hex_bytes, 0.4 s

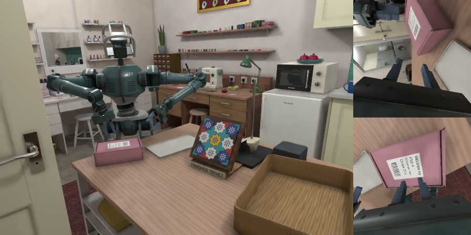R -368 422 1163, 23 97 7, -94 24 -26, 31. L -161 411 1238, -42 33 -84, 45 88 13, 50. Base. Camera 557, -1 29 96, 100 4 0

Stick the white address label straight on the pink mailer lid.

695C296538008008008788008008008008008008B2800800800
